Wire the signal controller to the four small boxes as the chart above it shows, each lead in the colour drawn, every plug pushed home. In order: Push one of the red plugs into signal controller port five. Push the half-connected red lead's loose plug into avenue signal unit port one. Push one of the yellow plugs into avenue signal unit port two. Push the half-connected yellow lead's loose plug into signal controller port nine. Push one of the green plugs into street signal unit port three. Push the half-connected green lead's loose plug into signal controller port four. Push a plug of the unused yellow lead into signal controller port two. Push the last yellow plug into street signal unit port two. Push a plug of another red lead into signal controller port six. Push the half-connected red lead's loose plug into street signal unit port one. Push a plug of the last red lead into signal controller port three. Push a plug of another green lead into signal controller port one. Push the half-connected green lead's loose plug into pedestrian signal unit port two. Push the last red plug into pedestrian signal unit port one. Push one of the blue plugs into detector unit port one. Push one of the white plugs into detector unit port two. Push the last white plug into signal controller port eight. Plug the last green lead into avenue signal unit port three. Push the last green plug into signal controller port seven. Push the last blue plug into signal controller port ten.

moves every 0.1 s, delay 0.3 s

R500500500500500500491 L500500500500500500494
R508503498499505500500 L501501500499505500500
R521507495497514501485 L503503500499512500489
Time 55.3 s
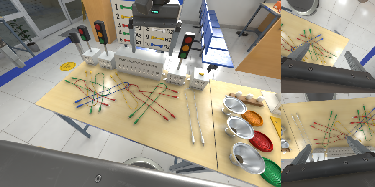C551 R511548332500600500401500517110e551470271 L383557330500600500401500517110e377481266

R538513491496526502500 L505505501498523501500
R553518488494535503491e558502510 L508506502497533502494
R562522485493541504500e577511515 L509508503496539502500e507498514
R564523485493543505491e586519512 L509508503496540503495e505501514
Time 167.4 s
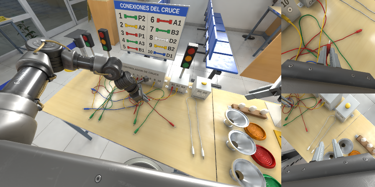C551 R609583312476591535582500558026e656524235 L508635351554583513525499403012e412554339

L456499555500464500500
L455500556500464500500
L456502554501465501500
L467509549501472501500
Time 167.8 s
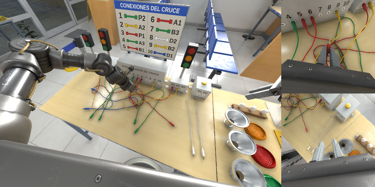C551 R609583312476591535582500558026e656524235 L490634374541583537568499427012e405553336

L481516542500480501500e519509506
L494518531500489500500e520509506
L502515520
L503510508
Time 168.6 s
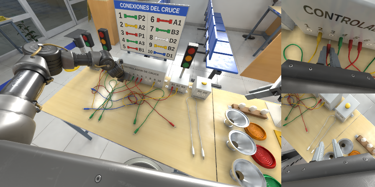C551 R609583312476591534582500558026e656524235 L477642399521583551593499463012e411558338

hold
hold
hold
hold
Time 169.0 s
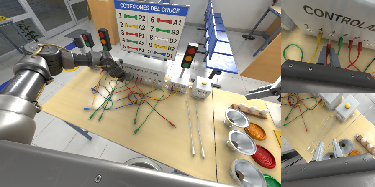C551 R609583312476591534582500558026e656524235 L477642399521583551593499463012e411558338

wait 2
L502499504500499501500
L504499509
L505499510
L504500509
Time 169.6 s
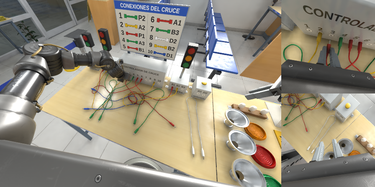C551 R609583312476591534582500558026e656524235 L477642399521583551593499463012e412558338

L503500509
L503500510
L504500512
L505500514
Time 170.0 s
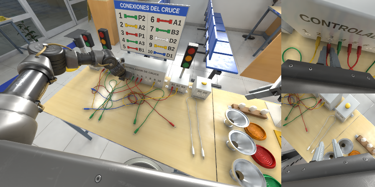C551 R609583312476591534582500558026e656524235 L479642403520584551593500463012e415558339

L504500511
L503500509502499499500
L502500507
hold
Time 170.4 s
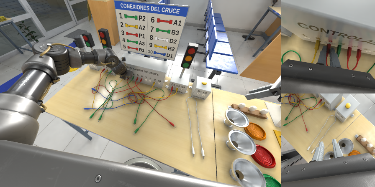C551 R609583313476591535582500558026e656524236 L480641407520584550593500463012e419558341

hold
L502500506
L500500502
L499500498
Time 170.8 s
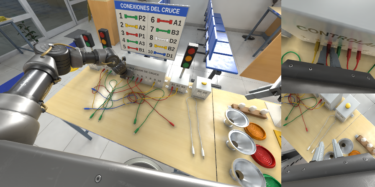C551 R609583313476591535582500558026e656524236 L480642407520584550593500463012e419559341

L499500497
hold
hold
L499499498499500500513
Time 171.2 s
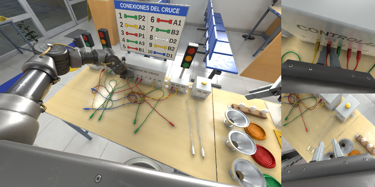C551 R609583312476591534582500558026e656524235 L480642405520583552593500464012e417558339

R499500500
hold
hold
R500499499 L500500499
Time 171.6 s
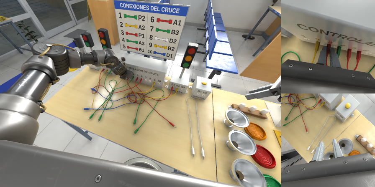C551 R609583312476591534582500558026e656524235 L480642406520583552593500464012e417558339

hold
R501500500
hold
hold
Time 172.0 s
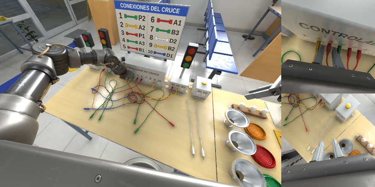C551 R609583312476591534582500558026e656524235 L480641405520583551593500464025e417558340

hold
L498488495
L496476488
L491467473501496500500
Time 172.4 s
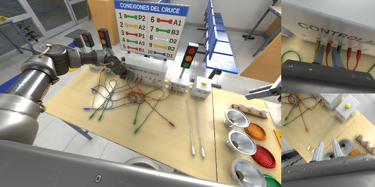C551 R609583312476591534582500558026e656524235 L480641405520583551593500464025e417558340

L487469459500489500500
L490479455499476500500e506481503
L496492460499465500500
L502500465500459501500e560491513
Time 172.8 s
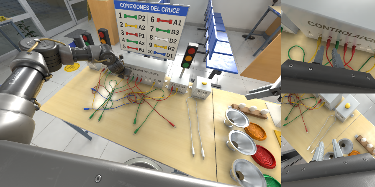C551 R609583312476591534582500558026e656524235 L476631395517583553595500470025e410552338

L503500466500458501500e571481510
L503500465500458501500e578470504
L500500463499457501500e578468497
L501499462499456501500e574471491
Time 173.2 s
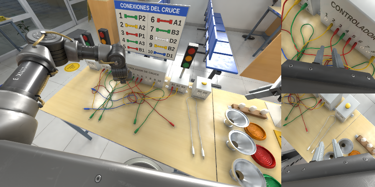C551 R609583312476591534582500558026e655524235 L476629380490584554598499521025e428546341

L502500463499455501500e568475486
L504501464499456501500e560481484
L506501465500456501500e552486483
L507502466500456501500e544490483
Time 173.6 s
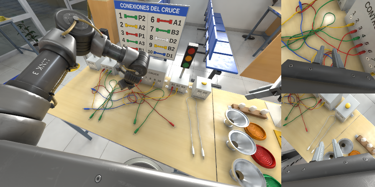C551 R609583312476591534582500558026e656524235 L476629365462584538570499572025e456534339

L509503468499456500500e531499488
L511503470499456500500e520505493
L512504471499457500500e509511499
L514505473500457500500e503511501
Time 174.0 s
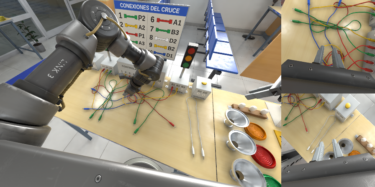C551 R609583312476591534582500558026e655524235 L478630352446584509516499599025e473530332

L515505475500457499500e496511504
L516505477500457499500e490509506
L517505478499457500500e480511510
L518505479499457500500e471514513
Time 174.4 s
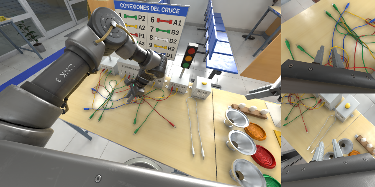C551 R609583312476591534582500558026e656524235 L484631341451584477457499590025e475534332

L518507480500458500500
L517511483500462499500
L514518486500467499500
L509521491500478499500
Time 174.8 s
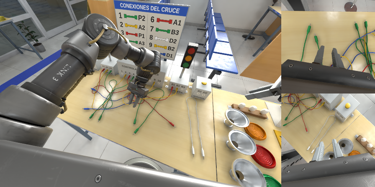C551 R609583312476591534582500558026e656524235 L491634332472584453414499550025e465540337

L504521496500490500500
L502514499
hold
hold
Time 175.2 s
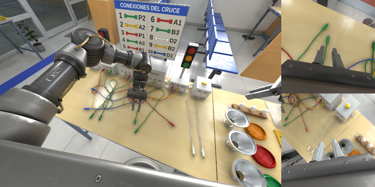C551 R609582312476591534582500558026e656524235 L495641328489584447402500520025e454550340

hold
hold
hold
L499504491
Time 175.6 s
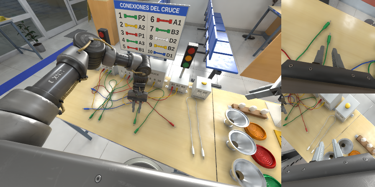C551 R609583312476591534582500558026e656524235 L495643328489584447402500520025e454551341

L497509482
L495515475
L495518477
L496519483e495514500
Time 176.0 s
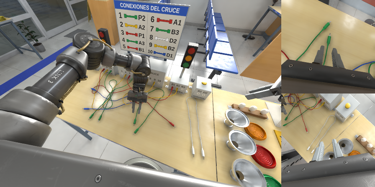C551 R609583312476591534582500558026e655524235 L494644324489584447402500520025e452553341

L498516493e499510499
L500510498e502505499
hold
hold
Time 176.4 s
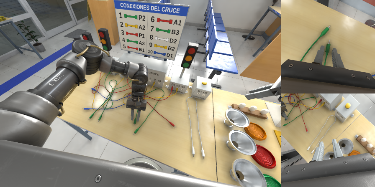C551 R609583312476591534582500558026e656524235 L493651318489584447402500520025e450559341

hold
L499499500500500500475
hold
L500500500
hold
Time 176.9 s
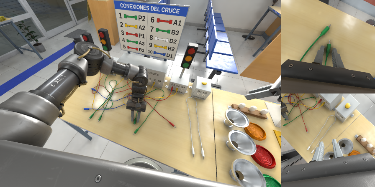C551 R609583312476591534582500558026e656524235 L493653318489584447402500520025e450559341

hold
hold
hold
hold
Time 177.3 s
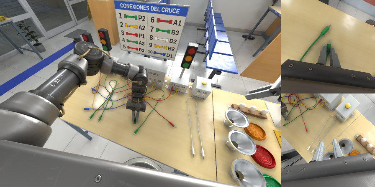C551 R609583312476591534582500558026e656524235 L493653318489584446402500520012e450559341

L500488501
L500475505
L499465518500505499500
L496466529500513500500
L490476534500526500500
L484490533500536501500e552472487
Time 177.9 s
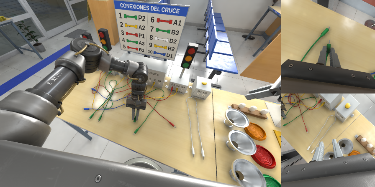C551 R609583312476591534582500558026e656524235 L493645321488584447403500522012e450553341

L479497533500542501500
L477498534500544501500
L477498535500544500500
L478498536501544500500
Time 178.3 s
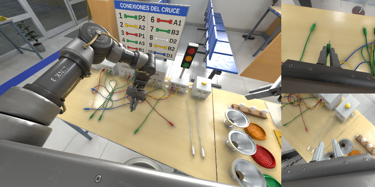C551 R609583312476591534582500558026e655524235 L487638334467584457421501562012e467542337

L479498537501544500500e510489494
L481498536501544500500e500492499
L481499536500544501500e490493503
L482499536501544500500e481491506
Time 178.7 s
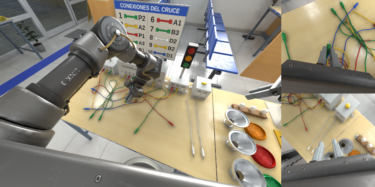C551 R609583312476591534582500558026e656524235 L479637349448584484471501596012e477537332

L483498536501544500500e473492509
L484498536501544500500e464493511
L485498535500544500500e454497513
L486499534500543500500e444500513
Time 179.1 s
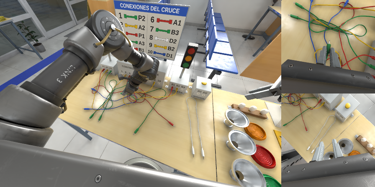C551 R609583312476591534582500558026e656524235 L472636363448584517531500595012e470533334

L487499534500543499500e432506512
L487499533501543499500e418513509
L487499532501543499500e411519503
L487498531501542499500e411521495
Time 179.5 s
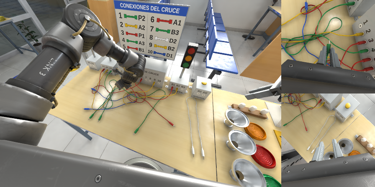C551 R609583312476591534582500558026e655524235 L467635378467584543580501560012e449533340

L487498531501542499500
L488499530501542499500
L493505532501538499500e451515486
L497513533501531499500e472525493
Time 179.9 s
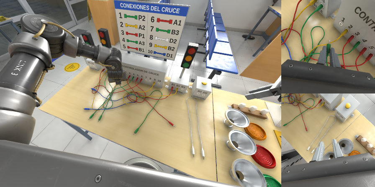C551 R609583312476591534582500558026e656524235 L462635390496584555600501505012e416540339

L501518528500519499500
L504516520500508499500
L504511510500502499500
L502504503
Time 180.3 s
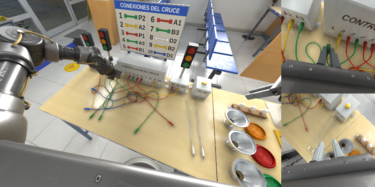C551 R609582312476591535582500558026e656524235 L460639403519583552593501464012e404547336

hold
hold
hold
hold
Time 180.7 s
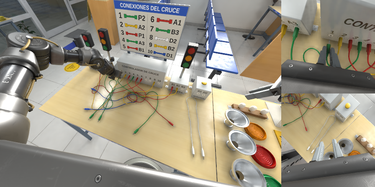C551 R609583312476591535582500558026e656524235 L461641406521583551593500462012e405550337

L503500505500501500500
L505500509500502500500
L505500510
L504500509
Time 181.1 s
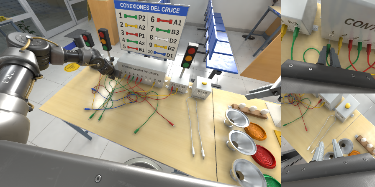C551 R609583312476591534582500558026e656524235 L462641406521583551592500462012e406550337

L503500510
L503499511
L505500514
L505500514
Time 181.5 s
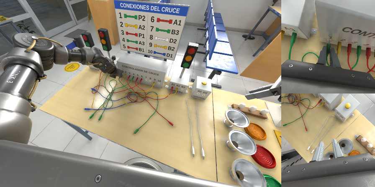C551 R609583312476591535582500558026e656524235 L463641410522584550592500461012e409551338

L505499512
L504499512
hold
R501502503 L505499511
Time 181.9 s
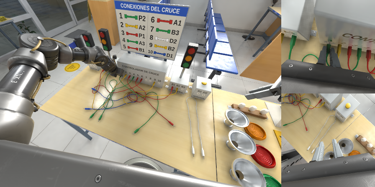C551 R609582313476591535582499558026e656524236 L464642412521585549592500460012e413551340

hold
L503499507
L499499498
L496499490
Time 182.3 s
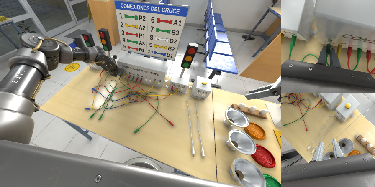C551 R609582313476591535582499558026e656524236 L464642412521585549592500461012e413551340

L494499482
L494500481
R498498498 L495498489
hold
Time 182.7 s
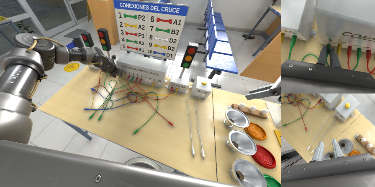C552 R609583312476591534582500558026e655524234 L462642408522583551592500461012e407550336

R500501502 L499501500
hold
L500500500
R500499498 L501499501
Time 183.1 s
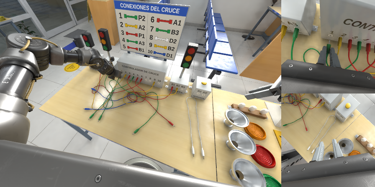C551 R608583312476591534582500558026e656524235 L461641406522583551592500461012e405550336

L503499504497500502500
L504499508493499503500
L505499510
L504500509
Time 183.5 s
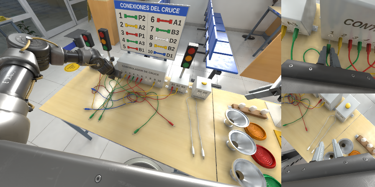C551 R609583312476591535582500558026e656524235 L462641406521584550592500461012e407550337

L502500507
L501499506
L502500505
hold
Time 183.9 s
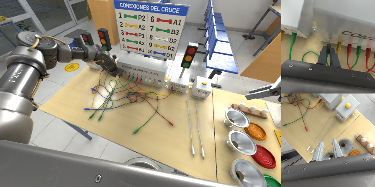C551 R608583312476591534582500558026e655524235 L463641410519587546592500462012e412550339

hold
hold
hold
hold
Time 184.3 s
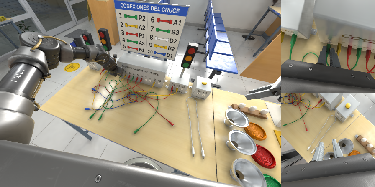C551 R609583312476591535582500558026e656524235 L464641411519587546592500462012e413550339

L502500504
L503499507
L504500509
L505500511
L504500511
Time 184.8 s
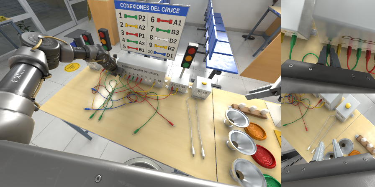C551 R609583312476591535582500558026e656524235 L464641411519587545592500462012e415550340

hold
hold
L501499502e498496499
L500499498
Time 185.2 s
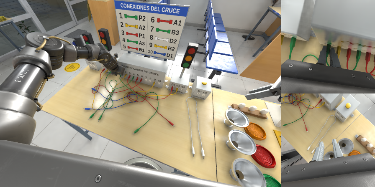C551 R609583312476591535582500558026e656524236 L465641413519588544592500461012e416551340

L500499497
hold
hold
L501499498500501500513
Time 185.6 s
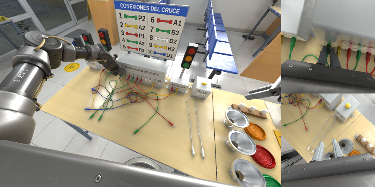C551 R609583312476591534582500558026e656524235 L464642412519587546592500462012e415550339

R500500500 L500499498
hold
hold
hold
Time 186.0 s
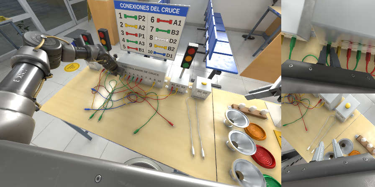C551 R609583312476591534582500558026e656524235 L464642412519587546592500461021e415550339

R500500500
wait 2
L498488495
L496476487500499500500
R500499499 L492467471500495500500
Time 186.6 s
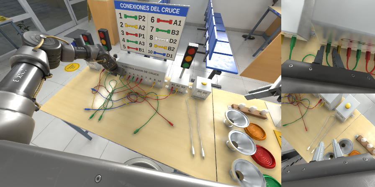C551 R609583312476591534582500558026e656524235 L464641412519587546592500461025e415550339

L491469456499489500500
L496478451500476500500e493478495
L504490452500464500500e521486505
L511498455500458500500e545490512
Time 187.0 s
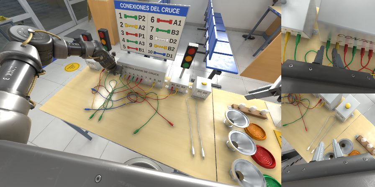C551 R609583312476591534582500558026e656524235 L462632404517587547594500465025e406541336

L513498456500457501500e562492514
L512498455501457501500e575483510
L511498452501456501500e584472502
L510498452500455502500e586470494
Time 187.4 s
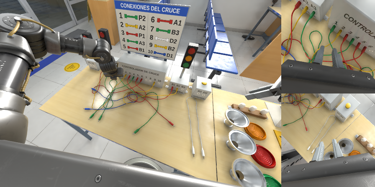C551 R609583312476591534582500558026e656524235 L463628385494587550599499513025e419536339

L511498451500455502500e577478489
L512498450500455502500e566483486
L512499450500456502500e551491487
L513498450499456501500e540495488
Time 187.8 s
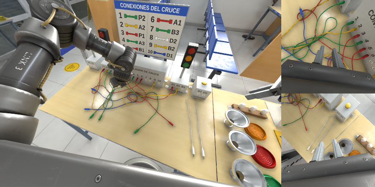C551 R609583312476591534582500558026e656524235 L467627368470586541579499561025e443527339

L514498448499455501500e527500492
L515498448499455501500e518500494
L517499448499455501500e506505499
L518499449499456501500e494510505
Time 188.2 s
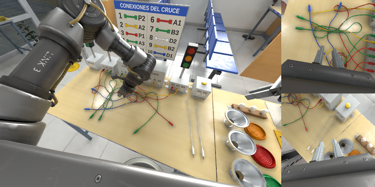C551 R609583312476591534582500558026e656524235 L472626346449585512523499597025e467523333

L518499449499456501500e481516511
L517499453498459501500e476516512
L516499458498463500500e472518512
L513499468498472500500
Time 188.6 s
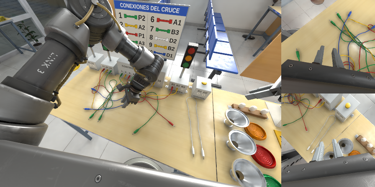C551 R609583312476591534582500558026e655524235 L478625325450585481463499593025e465526334

L509499478499481500500
L505500489499490500500
L502500496499496500500
L501500499
